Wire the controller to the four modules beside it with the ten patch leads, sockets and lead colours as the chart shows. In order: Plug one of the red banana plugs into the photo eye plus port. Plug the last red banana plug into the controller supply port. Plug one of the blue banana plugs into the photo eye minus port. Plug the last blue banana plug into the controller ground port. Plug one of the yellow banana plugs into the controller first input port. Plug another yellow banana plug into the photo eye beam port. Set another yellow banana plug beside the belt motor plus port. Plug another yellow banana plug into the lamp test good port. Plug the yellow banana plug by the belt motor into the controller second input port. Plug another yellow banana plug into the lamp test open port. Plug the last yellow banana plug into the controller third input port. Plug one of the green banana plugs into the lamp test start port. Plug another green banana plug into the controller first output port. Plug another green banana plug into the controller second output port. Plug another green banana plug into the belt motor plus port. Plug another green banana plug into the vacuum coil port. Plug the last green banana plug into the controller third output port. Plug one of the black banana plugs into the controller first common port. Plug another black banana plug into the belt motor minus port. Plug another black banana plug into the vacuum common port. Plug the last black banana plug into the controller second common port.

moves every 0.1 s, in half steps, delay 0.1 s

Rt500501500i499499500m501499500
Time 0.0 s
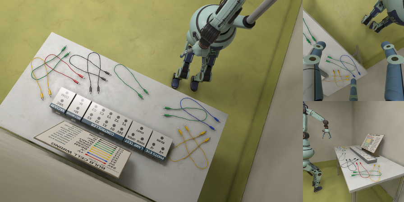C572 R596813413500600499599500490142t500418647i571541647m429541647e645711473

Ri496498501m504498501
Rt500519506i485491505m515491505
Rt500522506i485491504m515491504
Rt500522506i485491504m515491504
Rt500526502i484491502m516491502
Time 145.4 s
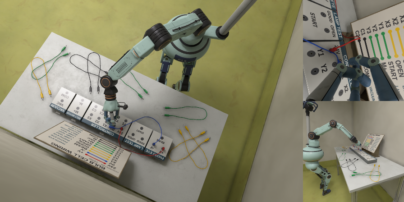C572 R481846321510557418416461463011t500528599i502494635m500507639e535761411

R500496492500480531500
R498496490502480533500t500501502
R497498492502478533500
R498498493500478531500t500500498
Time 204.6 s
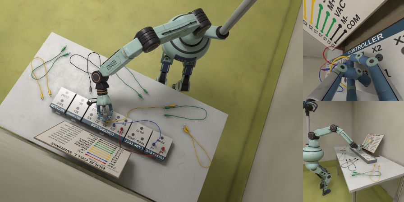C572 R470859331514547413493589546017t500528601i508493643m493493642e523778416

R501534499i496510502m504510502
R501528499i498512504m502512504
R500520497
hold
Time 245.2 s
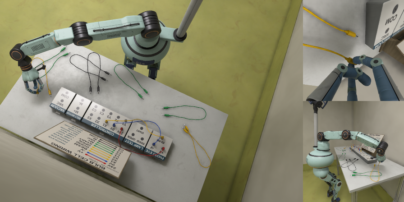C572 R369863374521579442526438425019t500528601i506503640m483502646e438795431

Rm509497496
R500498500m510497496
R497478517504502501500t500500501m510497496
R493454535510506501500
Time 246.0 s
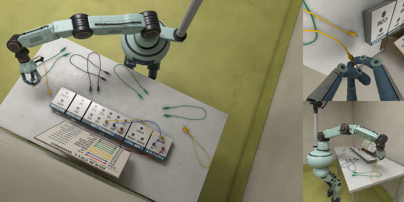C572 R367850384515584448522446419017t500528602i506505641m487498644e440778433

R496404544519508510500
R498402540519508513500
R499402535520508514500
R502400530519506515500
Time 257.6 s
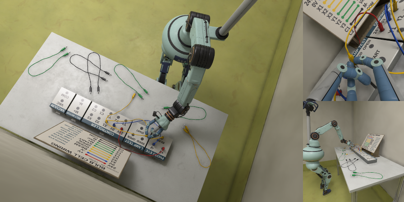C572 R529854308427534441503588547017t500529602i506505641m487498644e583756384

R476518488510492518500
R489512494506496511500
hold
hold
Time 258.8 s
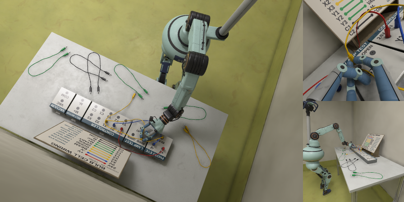C572 R523860305426528439488584553017t500528602i507504641m488495643e580765380

R509516508t500499497i494499497m503505500
R507516507i495499497
Ri496499498m500508502
Ri498498498m498509502
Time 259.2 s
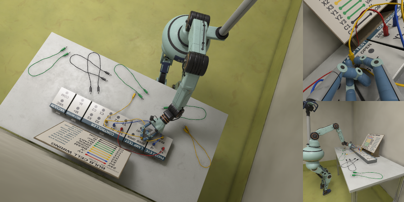C572 R524861306426528439489584553017t500528599i506506641m492490641e580765380

hold
R503508503
R503494503
R504476504
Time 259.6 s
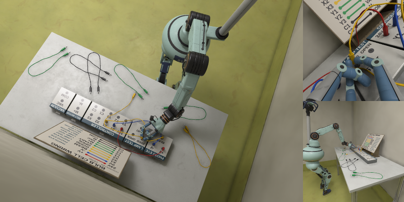C572 R524861306426529440489584553016t500527599i506506641m492491641e580765380

R517464508t500501503i496497498m501505501
R534462517t500501502i494497497m507498497
R547476521t500500499i492498496m510495494
R547490521i491498495m511494493
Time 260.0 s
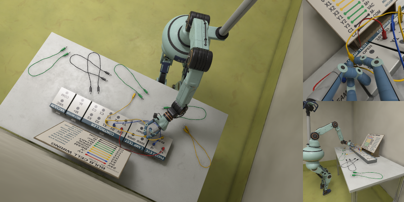C572 R530854309426528439488584554017t500528601i506506641m489495643e583759383

R531498514
Rm507499497
hold
hold
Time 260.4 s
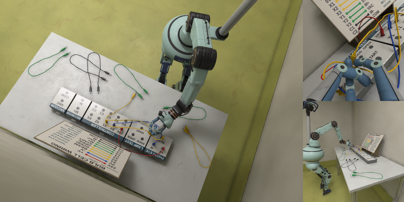C572 R535854312426528439488583554017t500528599i501508640m497488636e587757383

hold
hold
hold
R480502489
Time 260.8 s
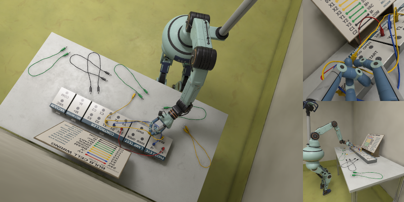C572 R535854312426528439488583554017t500528599i501508640m498487635e587757383

R460506478
R454508475
R460510478
R469512483
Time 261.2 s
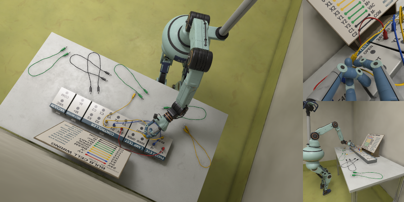C572 R527855307425528440488583554017t500528599i500508639m499487635e583759383

R477512489
R489508494
hold
hold
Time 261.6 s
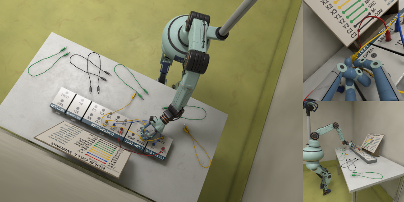C572 R523857305426528439488583554017t500528599i500508639m499487635e580763381

R501506501
R501512501
R500516500
R501516501
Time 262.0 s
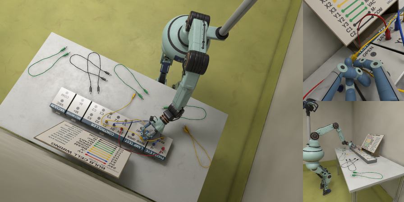C572 R524859305426528439488583554017t500528599i500508639m499487635e580764381

R503510506
R504506507
R507504507
R507506507
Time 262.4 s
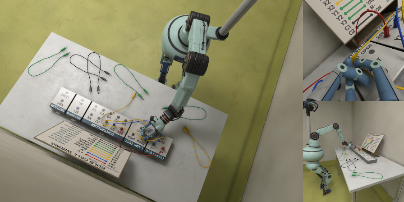C572 R525861306426528439488583554017t500528599i500508639m499487635e580765380

hold
hold
hold
R500480500
R501462501
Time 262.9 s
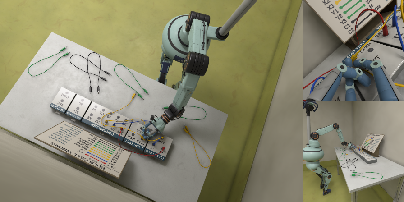C572 R525862307426528439488583554017t500528599i500508639m499487635e580765380

R520460508
R538468515
R547482518
R545496516
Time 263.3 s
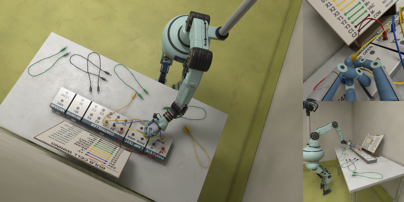C572 R529854309426528439488584554017t500528599i500508639m499487635e583758383

R527500510
hold
hold
hold
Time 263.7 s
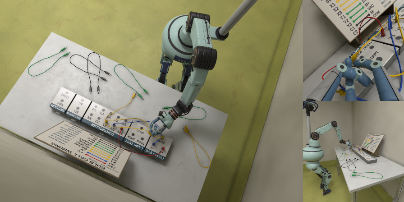C572 R535853311426528439488583554017t500528599i500508639m499487635e587756384

hold
R480504489
R459508479
R452512478
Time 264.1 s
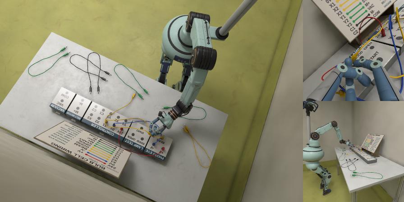C572 R534853310426528439488584554017t500528599i500508639m499487635e586757383

R457512481
R467514485
R480514489
R490510496
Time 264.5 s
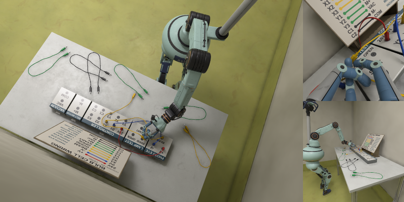C572 R525856306426528439488583554017t500528599i499508639m499487635e581761382

hold
R500500500
hold
hold
R500506500
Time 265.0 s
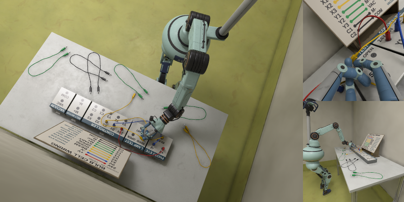C572 R523858305426528439488583554017t500528599i499508639m499487635e580763381

R499510499
R499514499
R500516500
R503510503
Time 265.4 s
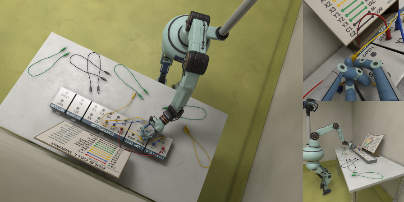C572 R523859305426528439488583554017t500528599i499508639m499487635e580764381

R506504506
R506504508
R506506508
R504504504
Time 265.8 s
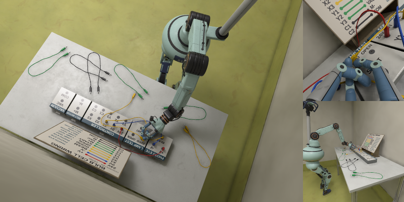C572 R524861306426528439488583554017t500528599i499508639m499487635e580765380

hold
hold
R500480500
R503462503
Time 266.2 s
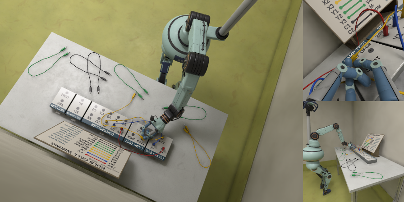C572 R525862307426528439488583554017t500528599i499508639m499487635e580765380

R520460508
R540470516
R548484519
R545496519
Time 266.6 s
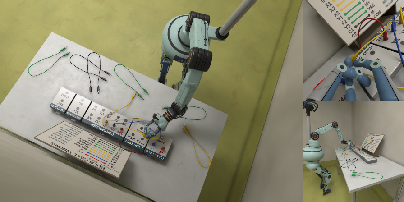C572 R529854309426528439488584554017t500528599i499508639m499487635e583758383

R527500510
hold
hold
R500500500
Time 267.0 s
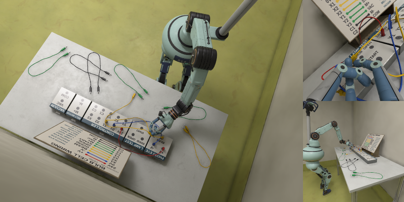C572 R535854311426528439488583554017t500528599i499508639m499487635e587757383

R497500500
R479504490
R460506481
R453510477
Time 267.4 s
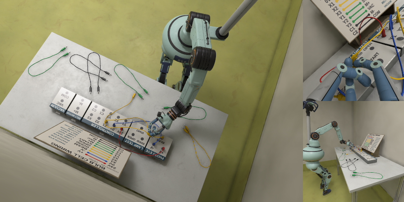C572 R532854310426528439488583554017t500528599i499508639m499487635e586757383

R457512478
R467514485
R479514490
R489510494
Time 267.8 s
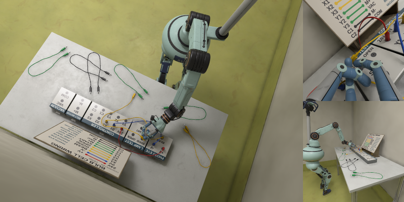C572 R524857306426528440488583554017t500528599i499508639m499487635e581761382

hold
hold
hold
R500506500
R500512500
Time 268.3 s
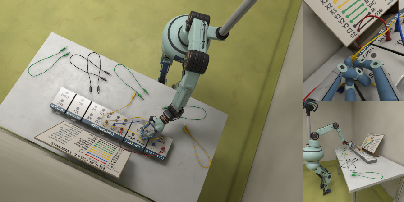C572 R523858305426528439488583554017t500528599i499508639m499487635e580763381

R500514500
R501514501
R503510503
R506506506
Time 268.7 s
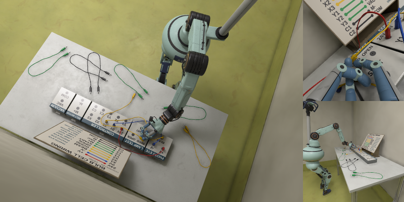C572 R523861305426528439488583554017t500528599i499508639m499487635e580765380

R507504507
R507504507
R503504506
hold
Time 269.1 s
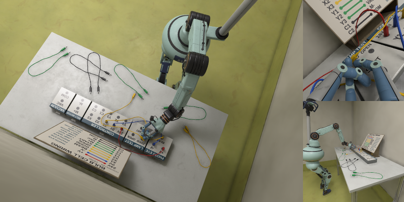C572 R525862307426528439488583554017t500528599i499508639m499487635e580766380

hold
hold
R500480500
R503462500
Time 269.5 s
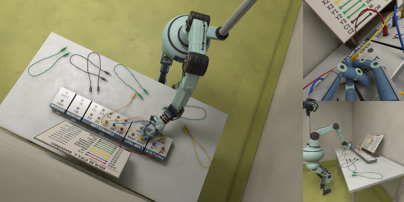C572 R524861307426528439488583554017t500528599i499508639m499487635e580766380

R520460508
R540470516
R548482519
R544496518
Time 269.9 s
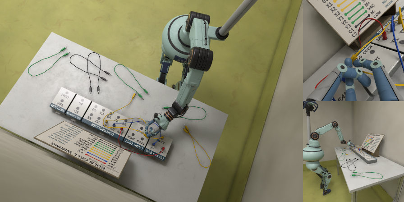C572 R530854309426528439488584554017t500528599i499508639m499487635e583758383

R527500510
R509502503
hold
hold
R500472500
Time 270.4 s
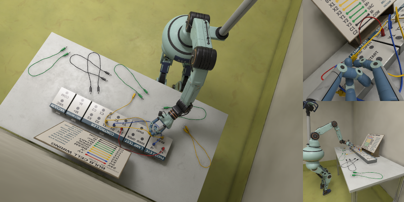C572 R535854311426528439488583554017t500528599i499508639m499487635e587757383

R500440500499500499500
R493420502496504490500
R486414503490510482500
R476416505487512476500
